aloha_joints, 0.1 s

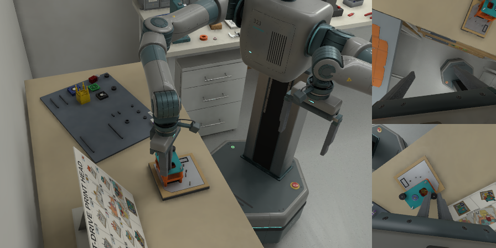R joints 95 1 -99 57 -81 84 123, 721 49 100, 0 1 -100, 93 38 0, 20. L joints 110 65 -87 124 109 -103 61, 454 347 251, 0 0 -100, 0 -100 0, 128. Torso joints 639. Base. Camera 1342 647 1043, -58 -49 -66, -67 74 4
[1.916, 1.142, -1.511, 2.168, 1.904, -1.795, 1.069, 1.00, 1.657, 0.010, -1.736, 0.987, -1.407, 1.474, 2.146, 0.15, 0.639, 0.000, 0.000, 0.000]

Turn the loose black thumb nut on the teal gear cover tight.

[1.916, 1.142, -1.511, 2.167, 1.904, -1.795, 1.069, 1.00, 1.668, 0.007, -1.761, 0.987, -1.386, 1.460, 2.747, 0.11, 0.639, 0.000, 0.000, 0.000]
